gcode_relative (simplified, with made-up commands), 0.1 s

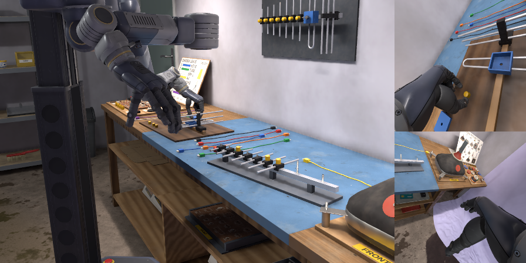R 291 -459 264, 0 0 -100, 94 -34 0, 96, tips 15 -12 123, 21 106 124, 4 106 125, -13 107 122, -28 104 102. L 277 637 46, 5 -1 -100, -98 20 -5, 14, tips 15 -26 124, 15 -67 126, 7 -43 74, -10 -40 66, -22 -39 59. Base. Camera 464 -1270 452, -9 97 -24, 100 9 -4

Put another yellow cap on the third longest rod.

T2 G91 G1 X0.9 Y0.1 Z-5.0 A0.0 B0.0 C0.0 S14.1
